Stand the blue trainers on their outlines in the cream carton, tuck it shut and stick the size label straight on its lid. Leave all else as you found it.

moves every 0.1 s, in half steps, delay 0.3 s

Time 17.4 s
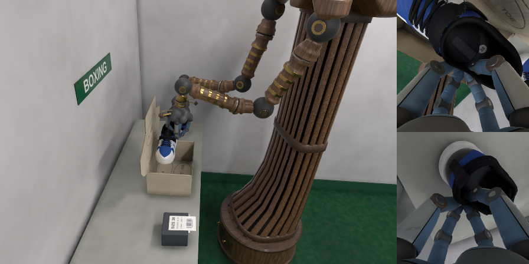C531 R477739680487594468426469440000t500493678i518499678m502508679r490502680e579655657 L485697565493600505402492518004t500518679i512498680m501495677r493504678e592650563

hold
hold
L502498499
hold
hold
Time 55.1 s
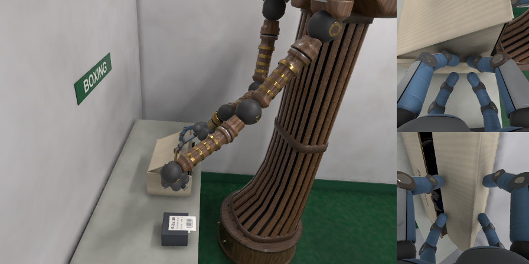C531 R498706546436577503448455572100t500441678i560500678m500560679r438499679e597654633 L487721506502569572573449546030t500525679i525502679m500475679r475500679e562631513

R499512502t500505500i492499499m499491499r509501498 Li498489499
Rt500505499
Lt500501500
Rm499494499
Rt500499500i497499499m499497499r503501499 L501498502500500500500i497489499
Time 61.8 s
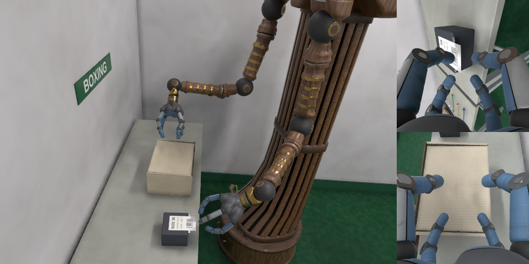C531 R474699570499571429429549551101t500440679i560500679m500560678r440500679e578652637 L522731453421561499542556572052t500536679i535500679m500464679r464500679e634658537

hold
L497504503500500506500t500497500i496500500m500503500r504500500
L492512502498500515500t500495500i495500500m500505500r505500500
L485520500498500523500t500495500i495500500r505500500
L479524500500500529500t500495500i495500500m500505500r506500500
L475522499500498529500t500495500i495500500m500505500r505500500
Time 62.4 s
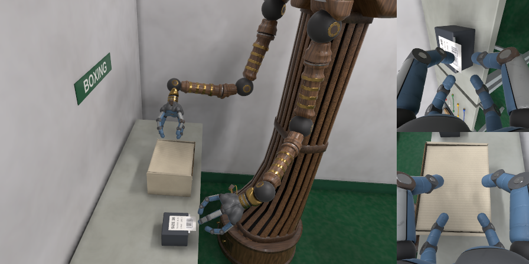C531 R474699570499571429429549551101t500440679i560500679m500560678r440500679e578652637 L522732453420560499541556572051t500535679i535500679m500465679r465500679e633658537

L470516498499498525500t500495500i494500500m500505500r506500500
L465508500499498517500t500495500i494500500m500505500r506500500
L467502501499500511500t500495500i494500500m500505500r506500500
L482500503t500495500i494500500m500505500r506500500
Lt500495500i494500500m500506500r506500500
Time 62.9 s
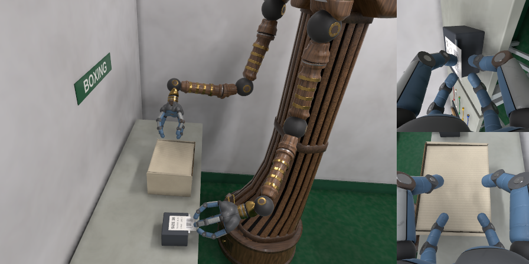C531 R474699570499571429429549551101t500440679i560500679m500560678r440500679e578652637 L515737453408539498526565572035t500527679i527500679m500472679r473500679e623658533

Lt500495500i494500500m500506500r506500500
Lt500495500i494500500m500506500r506500500
L501498502t500495500i498500499m500506500r507500499
Lt500495500m500506500r507500499
Lt500495500m500502499r507500499
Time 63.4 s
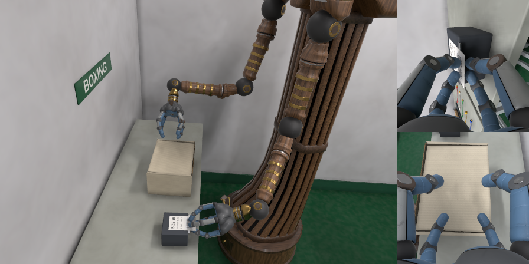C531 R474699570499571429429549551101t500440679i560500679m500560678r440500679e578652637 L510738452406534498523566571020t500519679i519500680m500479679r481500680e619657531

Lt500495500r506500500
Lt500494500r506500500
Lt500494499r505500499
Rt500503500i497500500m500498500r504500499 L503496503t500497498i496500499m499505498r505501497
Rt500508500i492500500m500492500r509500499 L503484503t500497496i494500497m499507497r507501495
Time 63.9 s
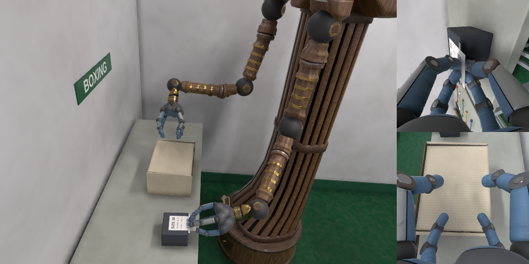C531 R474699570499571429429549551101t500440679i560500679m500560678r440500679e578652637 L510738452406534498523566571010t500513680i518500679m501483680r489500680e618657531

Rt500512500i488500500m500489500r513500500 L502468501499500498500t500496496i493500496m499508496r509502494
Rt500512500i488500500m500489500r512500500 L499456502t500492495i490500494m499511494r513501492
Rt500512500i488500500m500489500r511500500 L492446502500500500500i491500495m499510494r517499490
Rt500512500i488500500m500489500r512500500 L492434502t500487493i491500495m500509494r518498489
Rt500512500i488500500m500489500r512500500 L496428501t500488493i491500495m501509495r522495487
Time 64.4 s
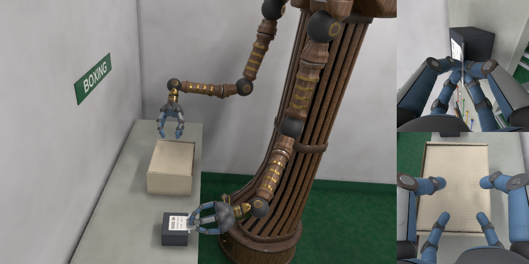C531 R474699570499571429429549551087t500447679i553500679m500554678r447500679e578652637 L510736453407536498524566571005t500512679i514500677m501487678r488501681e621658532

Rt500512500i488500500m500489500r512500500 L509422504498500501500i491501495
Rt500512500i488500500m500489500r512500500 L516424506499500498500i491502495
Rt500512500i488500500m500488500r512500500 L517428524501500496500
Rt500513500i487500500m500488500r513500500 L510432547500502494500i491501495
Rt500511500i487500500m500488500r513500500 L497446574499504490500
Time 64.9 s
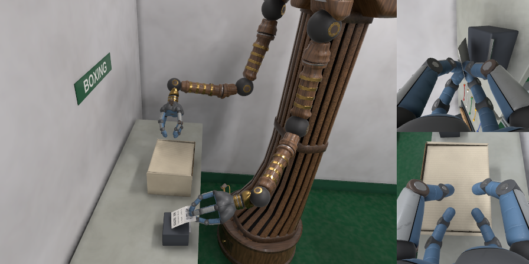C531 R474699570499571429429549551053t500466679i536500679m500538679r465500679e578652637 L509719453407537498524566571001t500510679i511499676m498490676r488502681e629658536

Rt500506500i494500500m500488500r506500500 L486462594500504485500
Rt500503499i494500499m500494499r506500499 L482470601500504485500
Rm500494499 L480472602500504485500
Rt500501500m500497500 L479476600499504488500
L477480600499504490500
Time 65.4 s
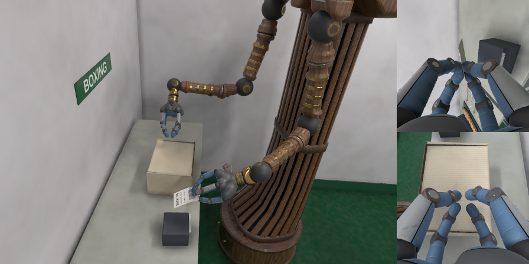C531 R474699570499571429429549551019t500483679i519500680m500521679r481500680e578652637 L510704467411546499532563571000t500510678i511499676m498490676r488502681e645657542

Rm500499500 L476484603500504494500
L476488603501504498500
L476494603501504502500
L476498603501504504500
L475502601500502508500
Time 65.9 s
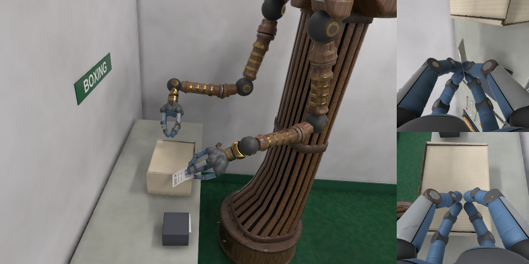C531 R474699570499571429429549551012t500484679i516500679m500516679r484500679e578652637 L504699495417556501541559569000t500510678i511499676m498490676r488502681e654656545

L475506601501500512500
L475512601503500516500
L475514599501502516500
L474514595501502516500
L476512588500500515500
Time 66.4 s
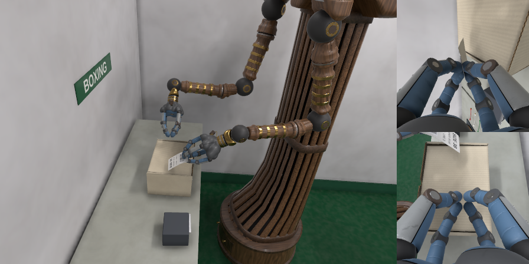C531 R474699570499571429429549551012t500484679i516500679m500516679r484500679e578652637 L497699523414551503539561569000t500510678i511499676m498490676r488502681e658655548

L482508568500500513500
L491506546500500508500
L497502524
L502500506501502502500
hold
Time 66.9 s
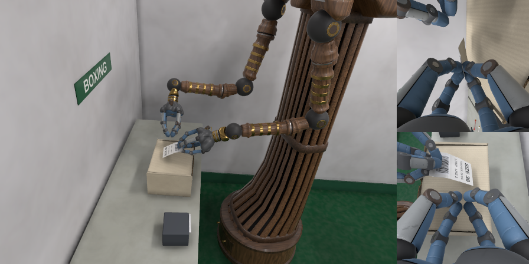C531 R474699570499571429429549551012t500484679i516500679m500516679r484500679e578652637 L489702546408539503530565569000t500510678i511499676m498490676r488502681e656655552

L502498499
hold
hold
hold
L504500499
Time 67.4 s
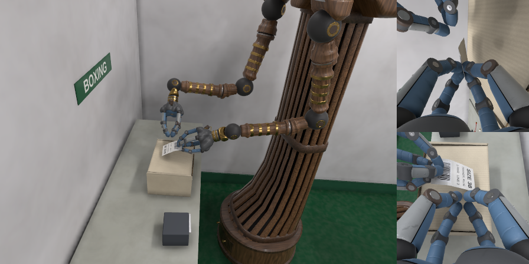C531 R474699570499571429429549551012t500484679i516500679m500516679r484500679e578652637 L489703549407537504529566570000t500510678i511499676m498490676r488502681e656655552

hold
L502498501500498500500
hold
hold
L502504501494502502500
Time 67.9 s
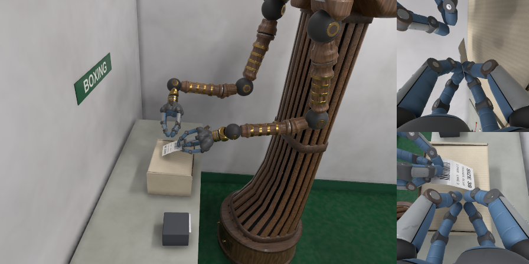C531 R474699570499571429429549551012t500484679i516500679m500516679r484500679e578652637 L489703549407537504529566570000t500510678i511499676m498490676r488502681e656655552

L500510500488504503500
L498516501483506505500
R501500498 L500520500482508503500
R500508485 L500526500489504499500
R498518471 L502530501496502493500
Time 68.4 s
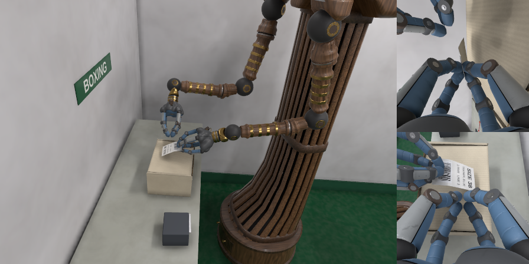C531 R474699571499571429429549551012t500484679i516500679m500516679r484500679e578652637 L488704549407536503529570565000t500510678i511499676m498490676r488502681e656655552

R496524459 L507528502499500484500
R495528456 L511526501499500475500
R495528454 L508520500498500471500
R495528454501500502500 L504516501499500469500
R496530459 L504512499499500475500
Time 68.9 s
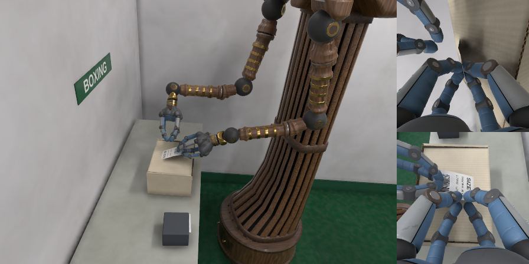C531 R473704563499571429429550551012t500484679i516500679m500516679r484500679e576651634 L489712549410543503536572559000t500510678i511499676m498490676r488502681e654655551

R501530466 L502506499499500484500
R506528477 L502500501500500492500
R506526486 L502498501
R505522494
R504516499
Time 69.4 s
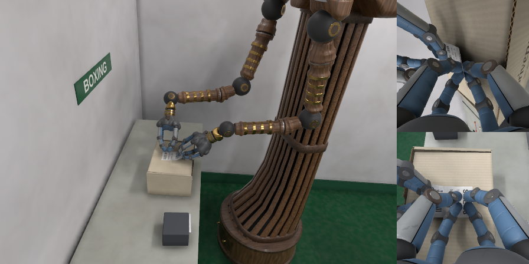C531 R471713552499571429429549550012t500484679i516500679m500516679r484500679e572648629 L490717549421561503551563558000t500510678i511499676m498490676r488502681e649656554

R502510501
hold
Rm498503502r497501502 Lt500493496i496501498m502505497r515499492
Rm497504502
Rr496502502 Lt500502500i503501500m500497500r497499500
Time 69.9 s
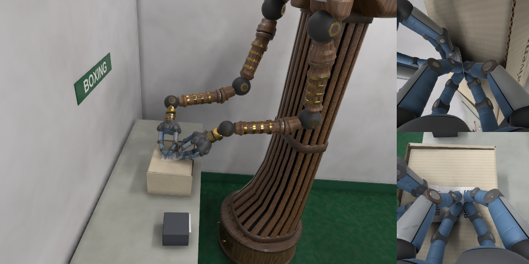C531 R472717551499571429429549551009t500484679i516500679m502513677r487499678e572648628 L490717549421561503551563558000t500510678i511499676m498490676r488501681e649656553

Rm497505503r495502502
Rm496506503r495503502 Li503501500m500497500
Rr494503502 Lt500503501i503501500m500497500r497498500
Rr494503503 Lt500504502i503502500m500497500
Rm496507504 Lt500505503i503501500m500497500r497498500
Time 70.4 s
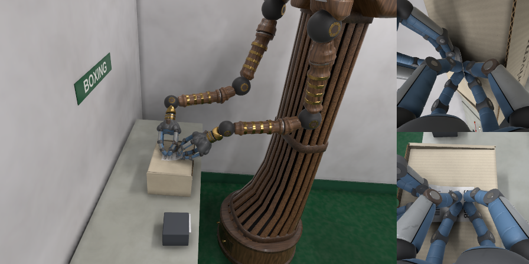C531 R472717551499571429429549551009t500484679i516500679m501513677r487499678e572648628 L490717549421561503551563558003t500511678i514499676m498488676r487502680e649656553

Rm496508504r494503503 Lt500504503i503500500m500497500r498498500
Rr494504503 Li503499500m500497500
Rm496508504 Li503499500m500497500r500498499
Rm496509504r494504503 Li503500500m500497500r501497499
Lt500501501i503500500m500497500r501496499
